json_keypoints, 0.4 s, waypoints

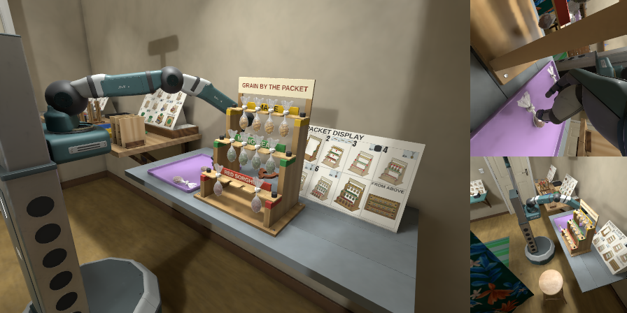R 519 -259 75, 4 44 -89, -100 -3 -6, 20, tips 15 22 124, 16 71 125, 6 43 74. Base. Camera -235 -900 446, 77 55 -33, 59 -80 4
{"arm": {"points": [514.9, -312.5, 181.9, 539.3, -258.5, 75.6, 499.6, -259.7, 73.4], "thumb": [14.8, 22.4, 124.4], "index": [15.5, 71.2, 125.3], "middle": [6.1, 43.0, 74.2]}, "base": [0.0, 0.0, 0.000]}

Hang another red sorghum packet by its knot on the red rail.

{"arm": {"points": [516.2, -309.8, 174.7, 539.6, -255.8, 68.4, 502.2, -256.9, 66.2], "thumb": [15.8, 25.4, 124.4], "index": [15.5, 69.2, 125.3], "middle": [6.0, 43.1, 74.4]}, "base": [0.1, 0.0, 0.001]}
